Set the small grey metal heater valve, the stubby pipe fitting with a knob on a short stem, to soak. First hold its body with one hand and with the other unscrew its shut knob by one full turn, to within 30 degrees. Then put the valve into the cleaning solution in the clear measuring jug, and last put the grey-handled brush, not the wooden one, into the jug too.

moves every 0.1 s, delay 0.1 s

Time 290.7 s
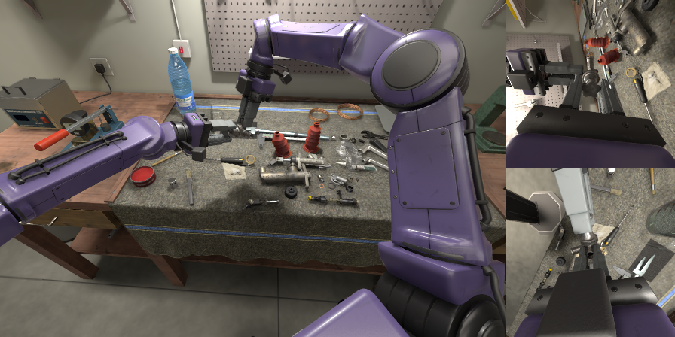C545 R493585379472594479439500579014e552527319 L484585372575533557471594484032e406555266

L501501500445475459500
L501501500445476459500
L501501500445476460500
L501501500445476460500
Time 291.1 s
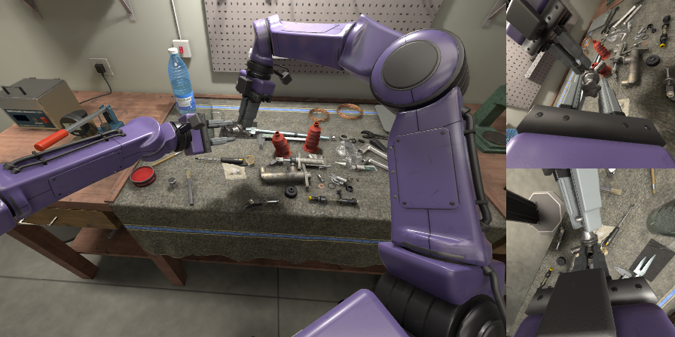C545 R493585379472594479440500580014e552527319 L484585372574533558523569432033e408550266

L501501500446476460500
L502501500446476459500e512488500
L502501499446476459500
L502500499447477460500
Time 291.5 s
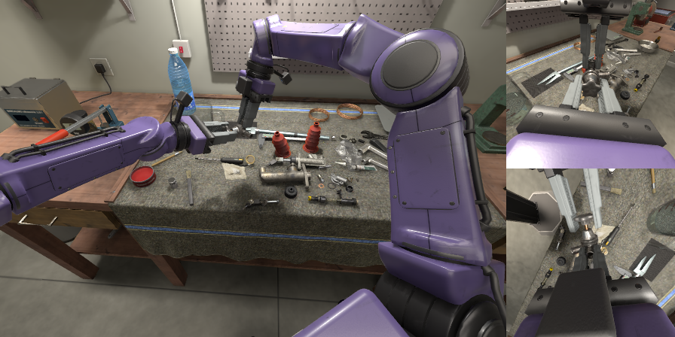C545 R493585379473594479440500580014e552527319 L484585372574534558561504421033e412545266

L502500499454480465500
L502500500463484472500
L502500500476490482500
hold
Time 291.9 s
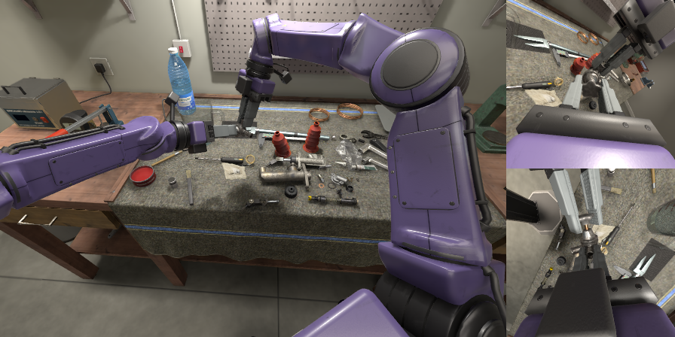C545 R493585379473594479440500580014e552526319 L484585372574534558565442451032e415541265

hold
hold
hold
hold
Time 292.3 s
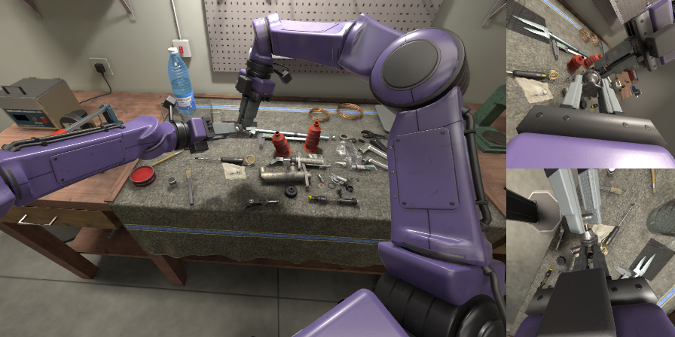C545 R493585379473594479440500580014e552526319 L484585372574534558562432461032e416540265

L502500499500501500527
hold
hold
hold
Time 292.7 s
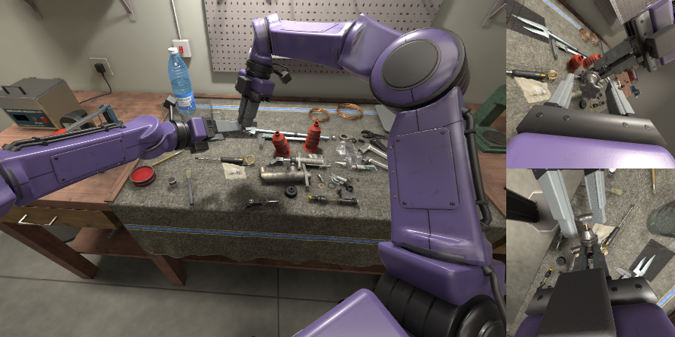C545 R492585379473594479439500579014e552526319 L484585372574534558562432461059e416540265

hold
L497499497
L493497493
L484493487
L475489480
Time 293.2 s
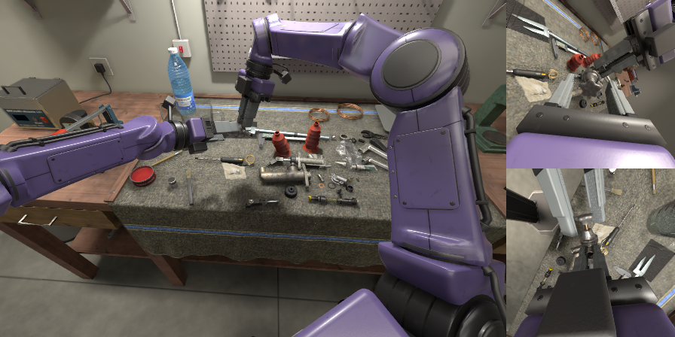C545 R492585379473594479439500579014e552526319 L483585371574534557562432461059e415540265

R497498502502498500500 L467486470
R494497505505496499500 L461487462
R489495511510491498500 L459489454
R483493518515487498500 L459492450
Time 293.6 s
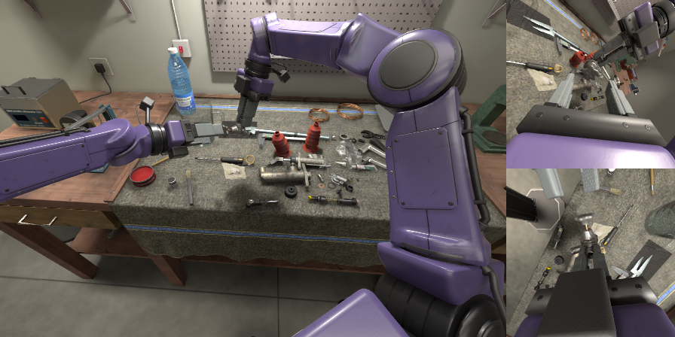C545 R491584380474595481437498578014e551526319 L472581362574534558562432461059e407535257

R476491526521482497500 L462496446
R470490533526478497500 L464499446
R466488537529475496500 L469501450
R463487539531473496500 L473501456
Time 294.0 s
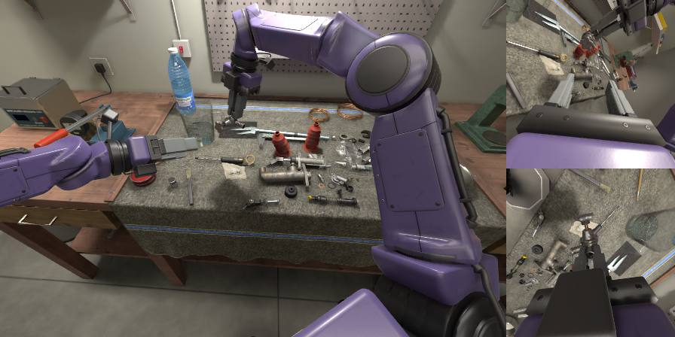C545 R484582388479598498423485562014e544527320 L460580346574534558562432461059e395531242

R463488540532472496500 L480501467
R462489541532472496500e473508499 L487501477
R462490541533472496500 L493501487
R461491541533472496500
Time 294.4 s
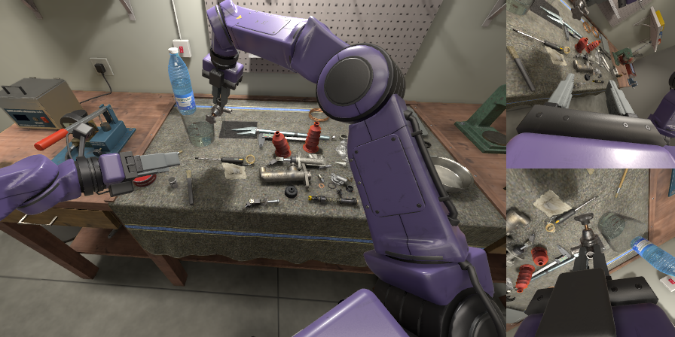C545 R473579401481595525408473529014e535530320 L454580336574534558562432461059e389530231

R460493541533472496500 L499500497
R459494540532472496500
R460496539532473496500
R460497537531473496500
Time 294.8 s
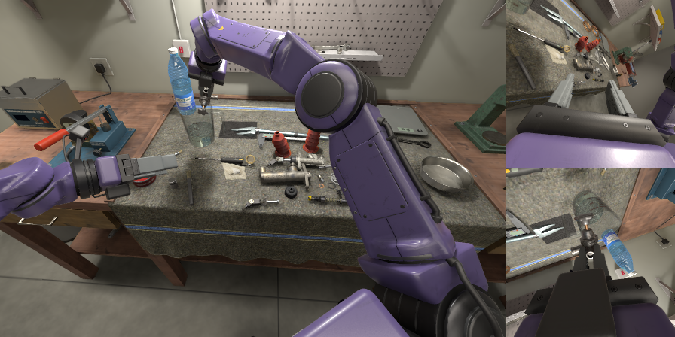C545 R460577414473583549404475490014e528535321 L453580335574534557562432461059e388530229

R464498533529476496500
R469499528525479497500
R478499521519485498500
R485499514513489499500
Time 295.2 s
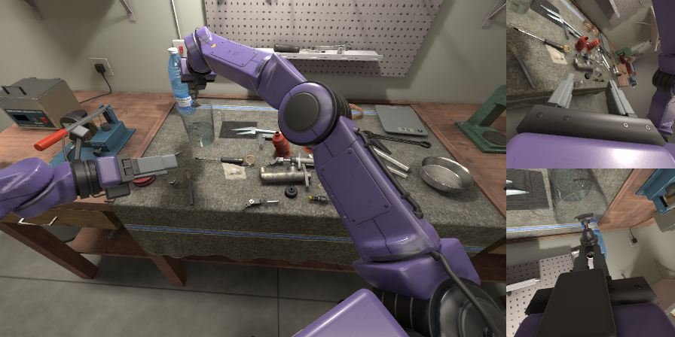C545 R449577424462567563409486460014e523543323 L453580335574534557562432461059e388530229

R492498508508494499500
hold
R499498501
hold
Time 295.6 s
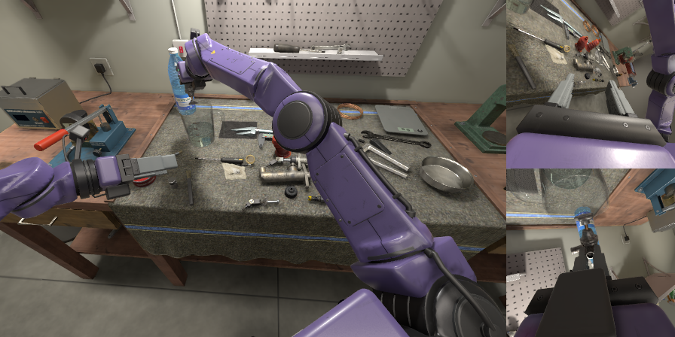C545 R446577427458562566412491453014e521548324 L453580335574534557562432461059e388530229

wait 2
R500503500
R499509499
R499518499499499500500
R499526500498499500500
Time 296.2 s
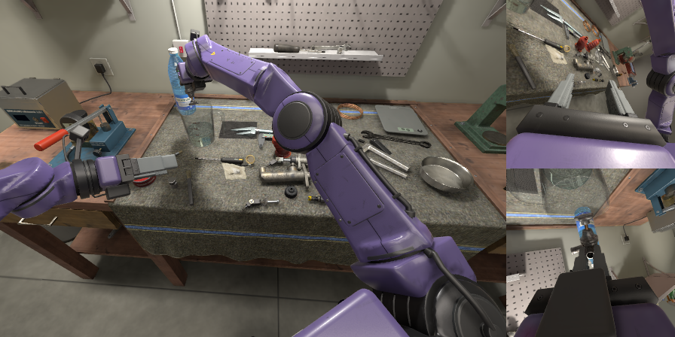C545 R446578427458562566412491453014e521548324 L453580335574534557562432461059e388530229

R499533500497499500500
R499536500496499499500
R499537500
R499537500497499499500
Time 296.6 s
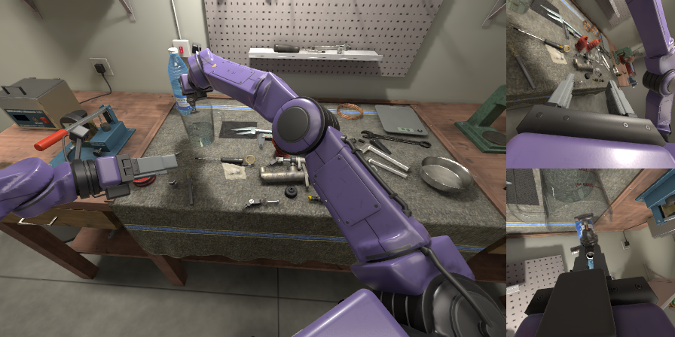C545 R445588427457564564413490452014e521552326 L453580335574534557562432461059e388530229

R499537499497499500500
R499535499496499500500
R499529500
R499521500
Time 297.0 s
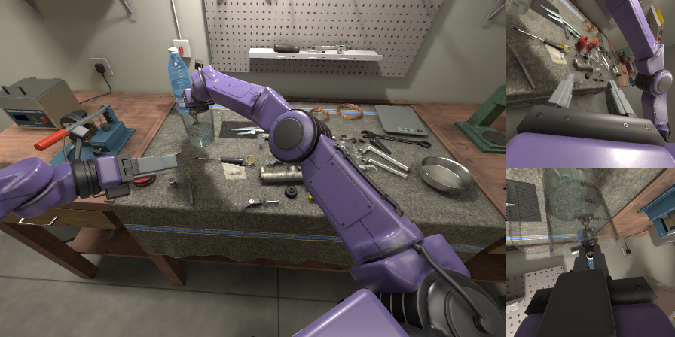C545 R445600427457567561413489451014e520558327 L453580335574534557562432461059e388530229

R499512499499500500500
R500505499
hold
hold
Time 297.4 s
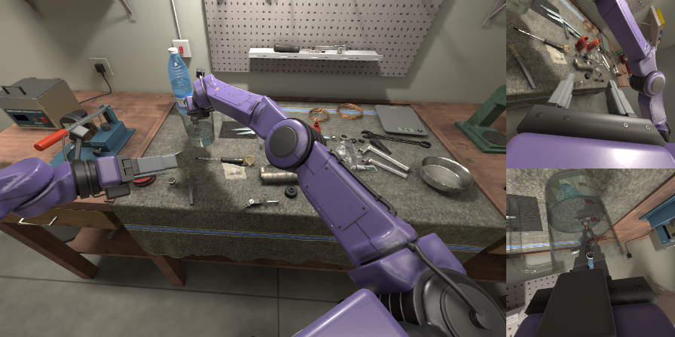C545 R445605427457568560413488451014e519562327 L453580335574534557562432461059e388530229

hold
hold
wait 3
R500498500500500500511
hold
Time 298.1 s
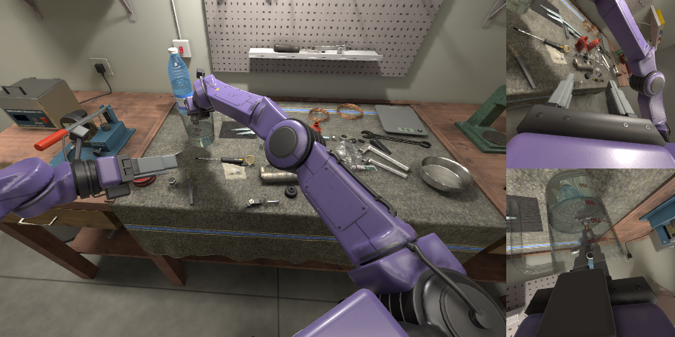C545 R445605427457568560413488451015e519562327 L453580335574534557562432461059e388530229

hold
R500501499
R500498499
R502493498
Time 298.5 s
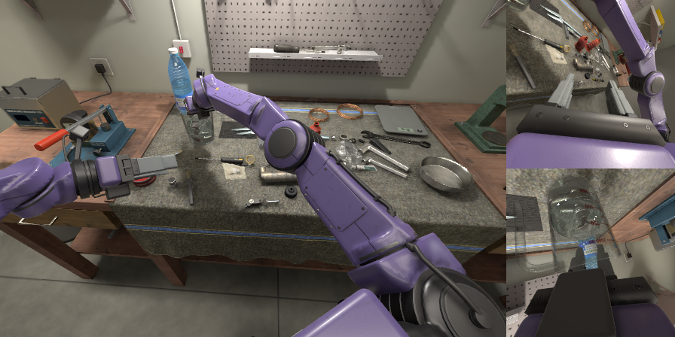C545 R445605427457568560413488451025e518562327 L453580335574534557562432461059e388530230

R503484495
R506473491
R506468479497501498500e515456495
R507471463492502495500e514448490
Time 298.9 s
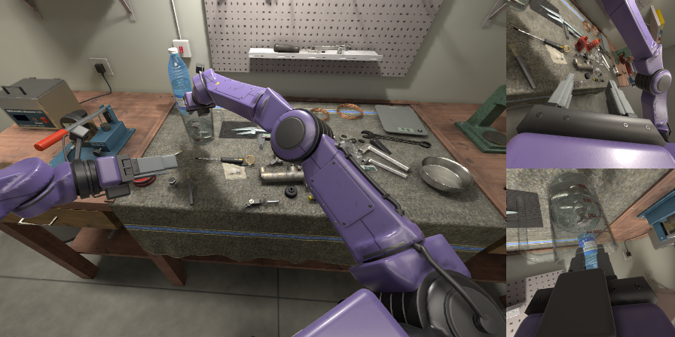C545 R446600425457568560413488452025e521557327 L453580335574534557562432461059e388530229

R507481447486504492500e511447484
R507491437482505490500e507453481
R506501431480505488500
R505510429479505488500
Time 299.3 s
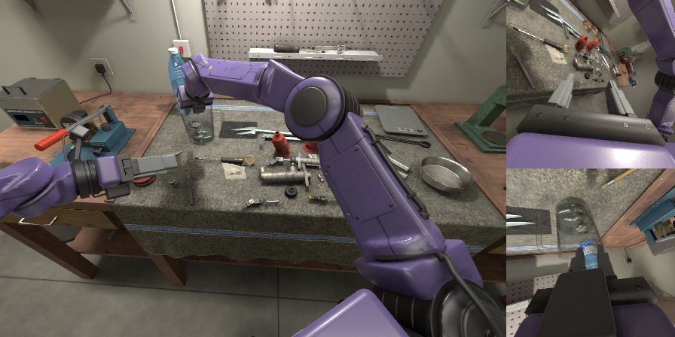C545 R447593410465578551411489456025e525541323 L453580335574534557562432461059e388530230

R505518429479505488500
R504524430480505488500
R504530431480505488500
R504534432480505488500
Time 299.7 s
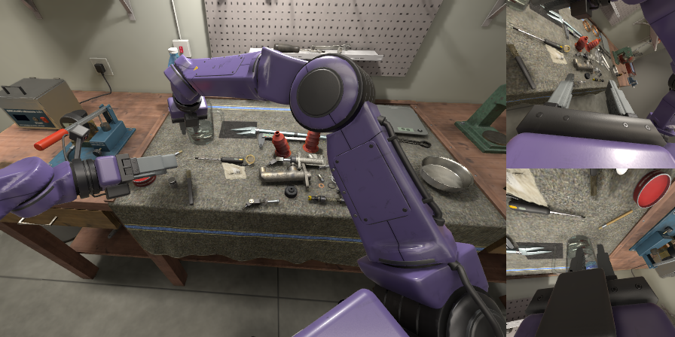C545 R449599388478591534407491464025e525532318 L453580335574534557562432461059e388530230

R504536433481505489500e489496492
R503537434481505489500e488499493
R503535438482504490500e487501494
R503531444483504491500
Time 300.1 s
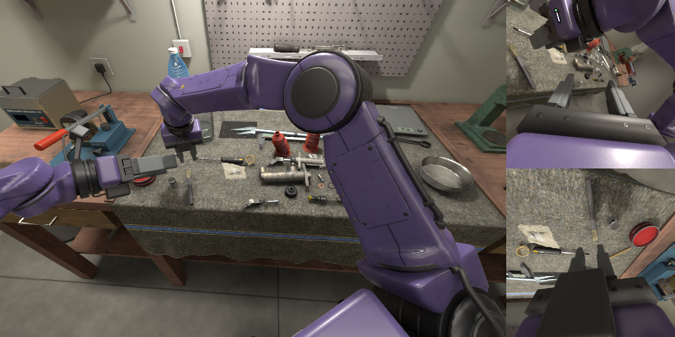C545 R450610367491598516405496470025e523530315 L453580335574534557562432461059e388530230

R503525454486503492500
R502518466490502494500
R501511478
R500506489497501498500
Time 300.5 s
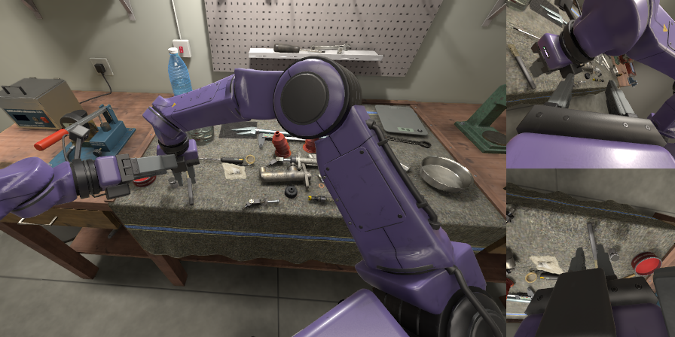C545 R451618353499600502404500474025e520531314 L453580335574534557562432461059e388530230

R500502495
hold
hold
hold
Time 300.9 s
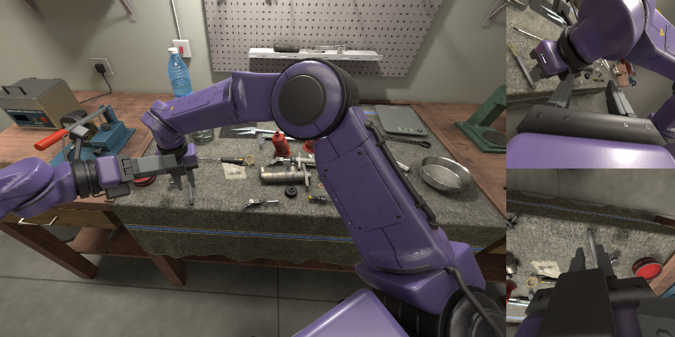C545 R451619351500600500403500474025e519532314 L453580335574534557562432461059e388530230

R500505500500500500510
R500511500
R500520501
R500528501
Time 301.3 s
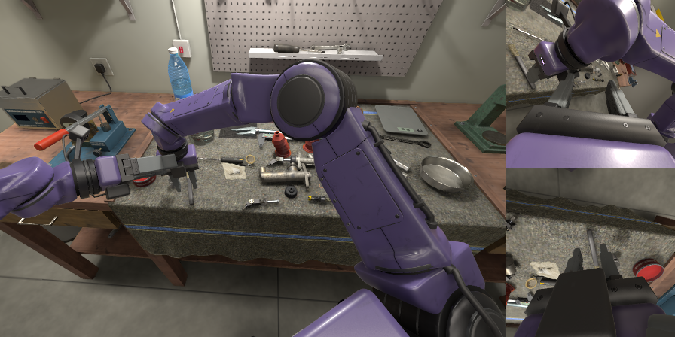C545 R451620351500600500403500475035e519532314 L453580335574534557562432461059e388530230

R500532501
R500533501
R500529500
R501523500
